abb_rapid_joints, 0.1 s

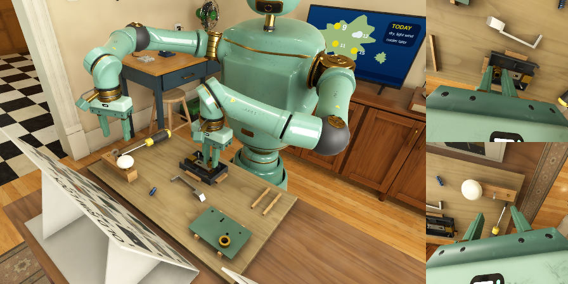R joints 113 29 -102 72 -111 105 -16, 597 -197 128, 0 0 -100, 41 -91 0, 58. L joints 91 22 -78 102 126 -125 -55, 463 62 81, -1 1 -100, 5 -100 -1, 20. Torso joints 232. Base. Camera 939 426 551, -66 -50 -56, -62 78 4
T_ROB_R: MoveAbsJ [113.4,28.8,-102.4,71.8,-111.3,104.8,-15.5], vmax, fine, tool0;
T_ROB_R: g_MoveTo 58.3;
T_ROB_L: MoveAbsJ [91.0,22.0,-77.8,101.5,125.9,-125.3,-55.2], vmax, fine, tool0;
T_ROB_L: g_MoveTo 19.9;
Set_torso [232.2];
Set_base [0.0,0.0,0.0];

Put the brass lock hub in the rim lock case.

T_ROB_L: MoveAbsJ [87.1,19.9,-75.9,99.5,121.9,-126.3,-58.7], vmax, fine, tool0;
T_ROB_L: g_MoveTo 0.0;
Set_base [-0.2,0.0,0.0];
